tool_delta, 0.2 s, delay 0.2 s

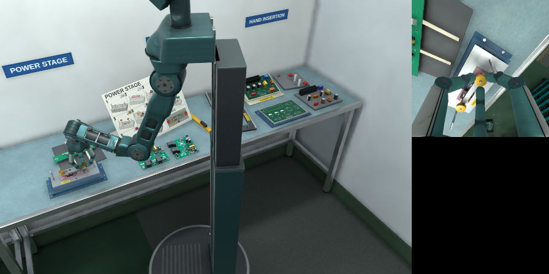R -546 1058 1146, 0 100 0, 47 0 -88, 24, tips 0 -19 152, 18 10 152, -18 10 152. Base. Camera 1145, 0 62 78, 100 1 0

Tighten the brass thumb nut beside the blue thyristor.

R500500500500500500476t500518491i477486486m524487486 B500500500
